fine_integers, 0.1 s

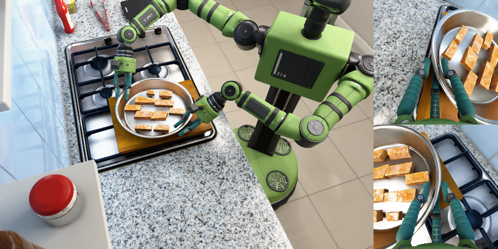R 433 -558 997, 71 26 -66, 60 -71 37, 29. L 466 -291 993, 58 -54 -61, -19 -81 55, 27. Camera 981 -20 1867, -51 -25 -82, -44 90 1
43332,-55770,99698,25497,11693,12649,2883,46610,-29061,99300,23743,146,8486,2724

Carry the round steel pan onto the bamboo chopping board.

43301,-55856,99806,25510,11677,12554,2885,46628,-29010,99360,23791,147,8434,3182
